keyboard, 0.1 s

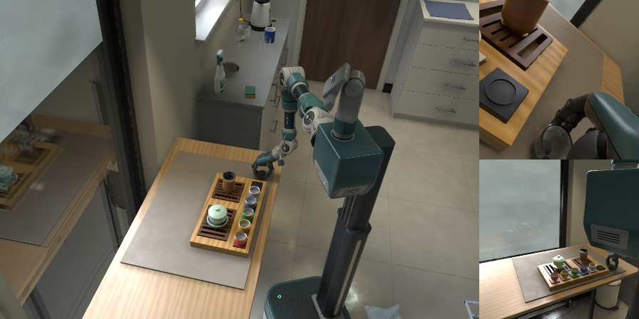R 171 1495 1614, -1 100 1, -98 -1 21, 39, tips 14 20 124, 25 75 125, 5 74 124, -10 40 60, -21 40 55. Base. Camera 1538, 3 66 75, 100 -4 0

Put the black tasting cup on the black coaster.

> x15 index 0 1 1 middle 0 1 1 ring 0 0 -1 little 0 1 -1
